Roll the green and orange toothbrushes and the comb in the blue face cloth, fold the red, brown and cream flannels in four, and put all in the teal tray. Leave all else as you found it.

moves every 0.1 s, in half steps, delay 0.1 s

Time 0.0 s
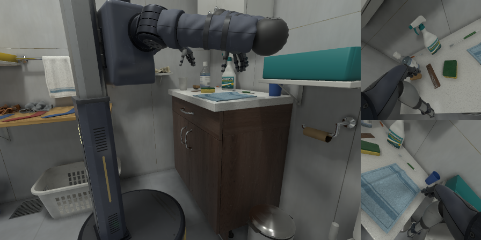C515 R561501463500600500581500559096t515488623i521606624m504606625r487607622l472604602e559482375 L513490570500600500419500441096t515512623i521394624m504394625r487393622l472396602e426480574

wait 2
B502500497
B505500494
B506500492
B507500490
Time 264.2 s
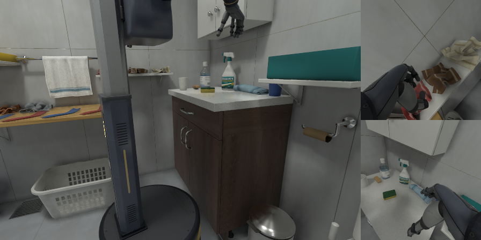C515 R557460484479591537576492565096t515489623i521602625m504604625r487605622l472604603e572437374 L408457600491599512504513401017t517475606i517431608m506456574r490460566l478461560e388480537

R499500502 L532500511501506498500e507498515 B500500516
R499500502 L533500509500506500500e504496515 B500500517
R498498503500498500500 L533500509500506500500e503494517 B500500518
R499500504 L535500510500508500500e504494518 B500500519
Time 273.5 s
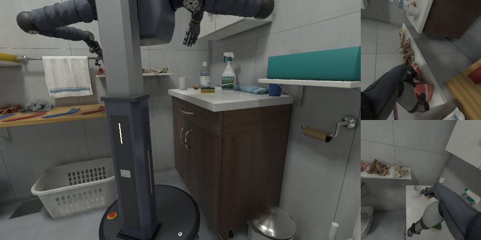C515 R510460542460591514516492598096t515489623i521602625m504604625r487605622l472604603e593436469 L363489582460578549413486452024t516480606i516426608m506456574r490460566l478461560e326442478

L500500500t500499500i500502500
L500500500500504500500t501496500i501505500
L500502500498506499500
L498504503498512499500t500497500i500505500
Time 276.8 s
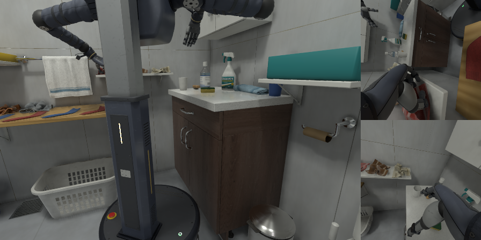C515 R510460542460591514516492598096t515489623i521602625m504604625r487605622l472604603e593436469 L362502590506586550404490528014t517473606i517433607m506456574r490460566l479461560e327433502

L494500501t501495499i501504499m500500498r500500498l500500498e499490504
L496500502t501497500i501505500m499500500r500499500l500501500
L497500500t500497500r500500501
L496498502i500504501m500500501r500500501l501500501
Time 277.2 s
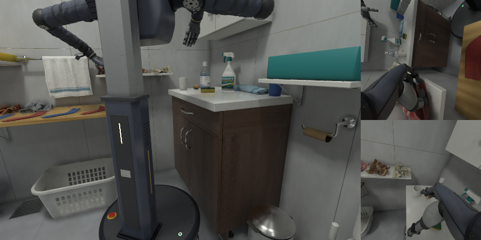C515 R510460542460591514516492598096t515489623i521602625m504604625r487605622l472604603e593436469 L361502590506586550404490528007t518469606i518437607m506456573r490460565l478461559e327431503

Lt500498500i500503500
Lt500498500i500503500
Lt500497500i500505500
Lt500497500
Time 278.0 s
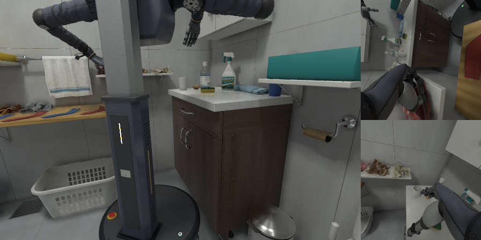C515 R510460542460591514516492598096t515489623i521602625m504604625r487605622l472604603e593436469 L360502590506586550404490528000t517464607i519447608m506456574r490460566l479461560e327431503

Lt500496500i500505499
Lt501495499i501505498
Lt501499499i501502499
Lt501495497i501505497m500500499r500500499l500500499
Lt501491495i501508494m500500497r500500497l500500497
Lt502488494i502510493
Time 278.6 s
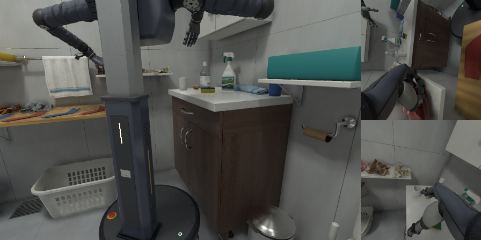C515 R510460542460591514516492598096t515489623i521602625m504604625r487605622l472604603e593436469 L360502590506586550404490528000t517463607i520449608m506456573r490460566l479461559e327431503

Lm500500497r500500497l501500497
Lm500500497r500500497l501499498
Lm500500497l501499498
Lm500500497r500500497l500500498
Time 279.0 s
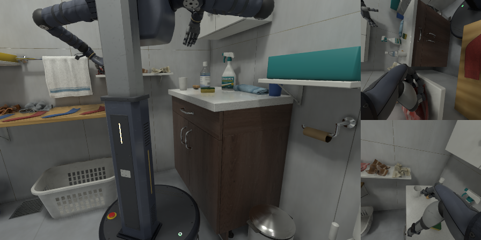C515 R510460542460591514516492598096t515489623i521602625m504604625r487605622l472604603e593436469 L360502590506586550404490528000t517461607i519449608m506456568r490460561l479460555e327431503

Lm500500497l500500498
Lm500500497r500499497l500500498
Lm500500497r500499497l500499498
Lm500500497l500499498
Lm500499498r500499498
Ll500499499
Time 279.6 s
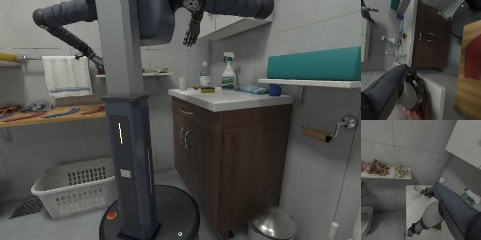C515 R510460542460591514516492598096t515489623i521602625m504604625r487605622l472604603e593436469 L360502590506586550404490528000t517461607i519449608m507456563r490459557l478459552e327431503

L500496500500498500500m500499499r499499499
L502492501r499498499
L502484504497494500500
L503476507494492501500
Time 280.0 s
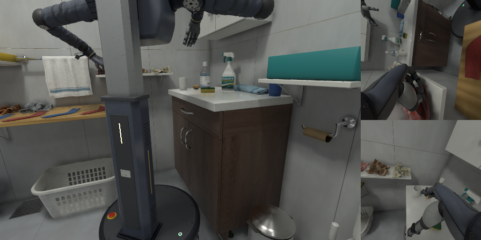C515 R510460542460591514516492598096t515489623i521602625m504604625r487605622l472604603e593436469 L360500591504587550404490525000t517461607i519449608m507455563r490457556l478458551e327431502

L503470507493490500500
L504468508493488500500
L503466510493488500500
L503466510494488498500
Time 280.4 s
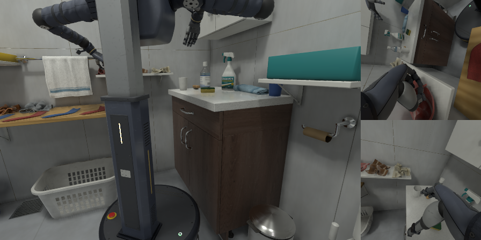C515 R510460542460591514516492598096t515489623i521602625m504604625r487605622l472604603e593436469 L361493592500589545402491518000t516461607i519449608m507455563r490457556l478458551e327431503

L503468507494488498500
L504474505496490499500
L501482506497494500500
L500488503497498500500
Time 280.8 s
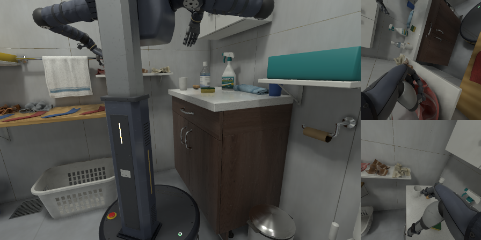C515 R510460542460591514516492598096t515489623i521602625m504604625r487605622l472604603e593436469 L361488594498591542401493511000t516461607i519450608m507455563r490457556l478458551e327430503

hold
hold
L500500500
hold
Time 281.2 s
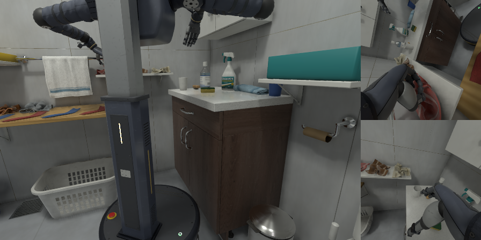C515 R510460542460591514516492598096t515489623i521602625m504604625r487605622l472604603e593436469 L361487594498591541401493511000t516461607i519450608m507455563r490457556l478458551e327430504

hold
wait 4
L502492501498496499500
L502484504497492498500
L504470508494488498500
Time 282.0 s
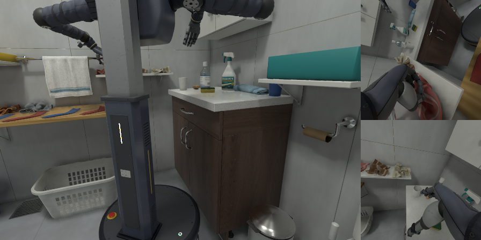C515 R510460542460591514516492598096t515489623i521602625m504604625r487605622l472604603e593436469 L361486594497592540401494508000t516461607i519450608m507455563r490457556l478458551e327430504

L508458513492482497500
L509446514491478496500
L511440515489474495500
L511438515487472493500
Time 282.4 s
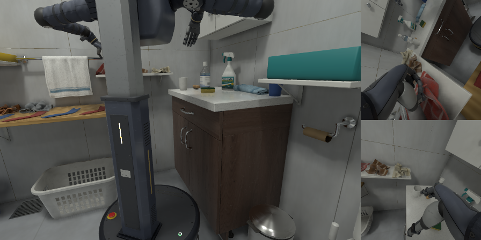C515 R510460542460591514516492598096t515489623i521602625m504604625r487605622l472604603e593436469 L363475597494594533400497492000t516461607i519450608m507455563r490457556l478458551e328429506

L510438517487474493500
L508436516489474495500
L511436513489474495500
L514436505490472493500
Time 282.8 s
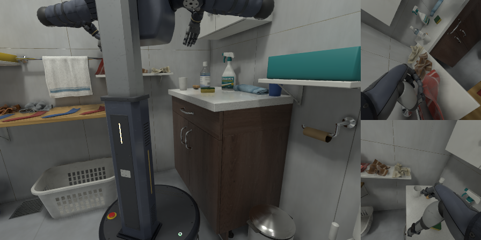C515 R510460542460591514516492598096t515489623i521602625m504604625r487605622l472604603e593436469 L365461600493597523404500472000t516461607i519450608m507455563r490457556l478458551e329427510

L515434496491472491500
L517432487494474491500
L517430483497474490500
L518432478495472489500
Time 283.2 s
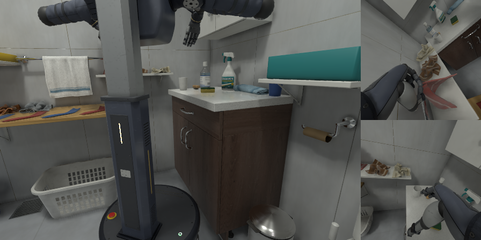C515 R510460542460591514516492598096t515489623i521602625m504604625r487605622l472604603e593436469 L369444597497599517413505451000t516461607i519450608m507455563r490457556l478458551e329426510

L520434475494472491500
L525446471494474491500
L533458467496476492500
L542474462496478492500
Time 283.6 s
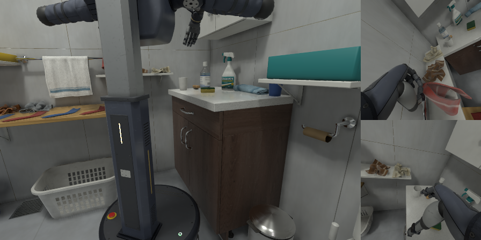C515 R510460542460591514516492598096t515489623i521602625m504604625r487605622l472604603e593436469 L375434591500599513423508436000t516461607i519450608m507455563r490457556l478458551e328426508

L550486457493478493500
L557496455493478493500
L559500456495480494500
L561502460495482494500
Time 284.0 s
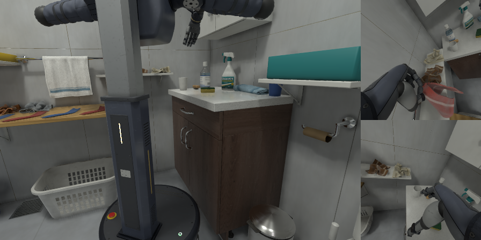C515 R510460542460591514516492598096t515489623i521602625m504604625r487605622l472604603e593436469 L388432581503600509437509423000t515461606i519450608m507455562r490457556l478458551e328427506

L563502467496484495500
L567506479497486498500
L571508487497490498500
L573508494498492499500i502509494
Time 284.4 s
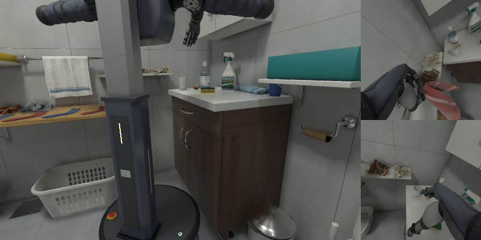C515 R510459542460591514516492598096t515489623i521602625m504604625r487605622l472604603e593436469 L402433576505600507444509418000t515461606i519450608m507455562r490457556l478458551e329424510

L574510497500492500500
L574510497501492498500e523470546
L574510497500494497500e526466546
L567510496500494500500e528466547
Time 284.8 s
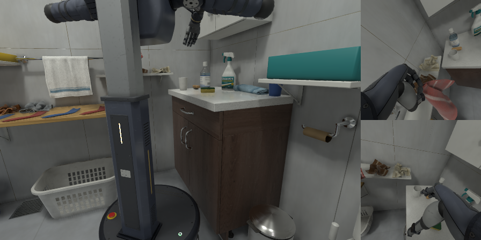C515 R510460542460591514516492598096t515489623i521602625m504604625r487605622l472604603e593436469 L420436576505600507449509414000t515461607i519450608m507455562r490457556l478458551e334418521

L557508496500494500500e528472543
L541506498500496500500
L523502499
L508500499
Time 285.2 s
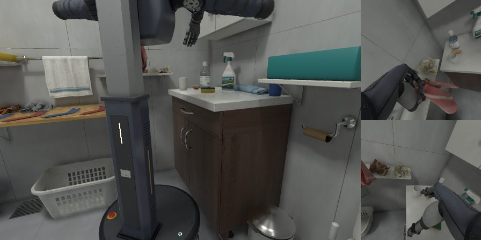C515 R510460542460591514516492598096t515489623i521602625m504604625r487605622l472604603e593436469 L427437575504600507452508413000t515461607i519450608m507455562r490457556l478458551e339413528

L501500498
hold
hold
hold
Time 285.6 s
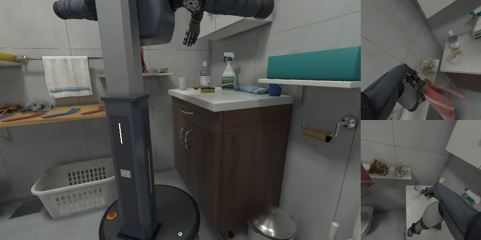C515 R510460542460591514516492598096t515489623i521602625m504604625r487605622l472604603e593436469 L428437575504600508452509413000t515461607i519450608m507455562r490457556l478458551e339413529

hold
hold
hold
hold
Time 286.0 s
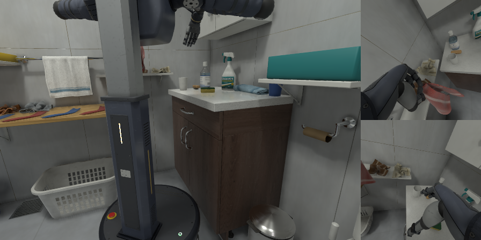C515 R510460542460591514516492598096t515489623i521602625m504604625r487605622l472604603e593436469 L428437575504600508452509413000t515461607i519450608m507455562r490457556l478458551e339413529

hold
hold
hold
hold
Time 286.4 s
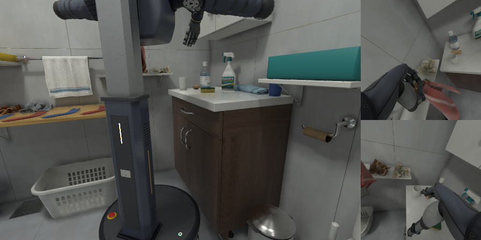C515 R510460542460591514516492598096t515489623i521602625m504604625r487605622l472604603e593436469 L428437575504600508452509413000t515461607i519450608m507455562r490457556l478458551e339413529

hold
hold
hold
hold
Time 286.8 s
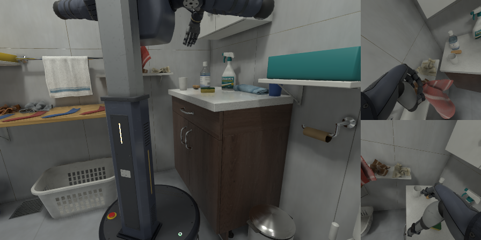C515 R510460542460591514516492598096t515489623i521602625m504604625r487605622l472604603e593436469 L428437575504600508452509413000t515461607i519450608m507455562r490457556l478458551e339413529

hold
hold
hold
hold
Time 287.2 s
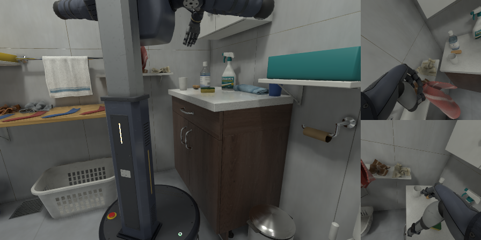C515 R510460542460591514516492598096t515489623i521602625m504604625r487605622l472604603e593436469 L427437575504600508452509413000t515461607i519450608m507455562r490457556l478458551e339413529

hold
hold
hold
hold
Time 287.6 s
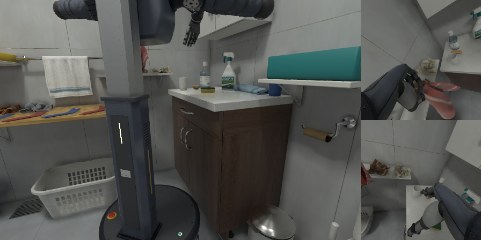C515 R510460542460591514516492598096t515489623i521602625m504604625r487605622l472604603e593436469 L428437575504600508452509413000t515461607i519450608m507455562r490457556l478458551e339413529

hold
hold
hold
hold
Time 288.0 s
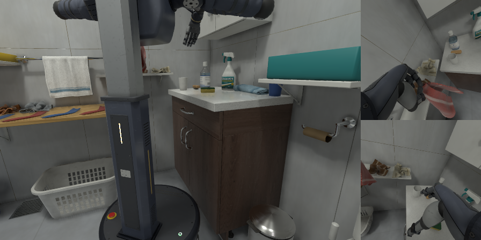C515 R510460542460591514516492598096t515489623i521602625m504604625r487605622l472604603e593436469 L428437575504600508452509413000t515461607i519450608m507455562r490457556l478458551e339413529

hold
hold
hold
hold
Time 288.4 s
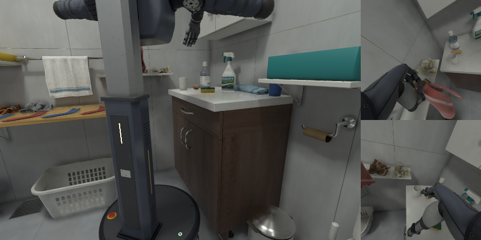C515 R510460542460591514516492598096t515489623i521602625m504604625r487605622l472604603e593436469 L428437575504600508452509413000t515461607i519450608m507455562r490457556l478458551e339413529

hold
B500500498
B500500491
L500500500500498500500 B500500480
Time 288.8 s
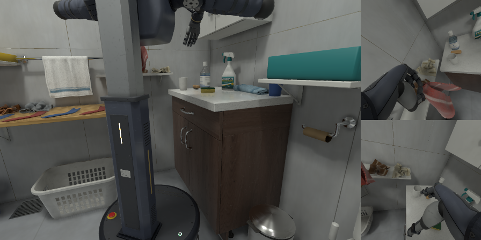C515 R511460541460591514517492598096t515489623i521602625m504604625r487605622l472604603e593436467 L429437576504600508451509413000t515461607i519450608m507455562r490457556l478458551e339413530

R503500500 L503498500 B500500469
R504500498 L506498499500500500500 B500500459
R504500498 B500500449
B500500441
